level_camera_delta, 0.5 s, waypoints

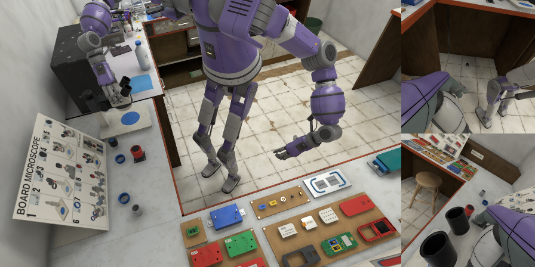R -423 632 797, 8 99 11, 30 8 -95, 96, tips 15 -13 123, 21 107 124, 4 102 126, -12 102 122. L 325 883 641, -9 77 63, 81 -32 50, 96, tips 15 12 123, 21 -106 124, 4 -106 125, -13 -107 122. Base. Camera 1584, -6 77 64, 100 8 0

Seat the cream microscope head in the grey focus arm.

R512451509501500500500t500493496i500509494m500511496r500512496 L500500500m500500500 B500500500
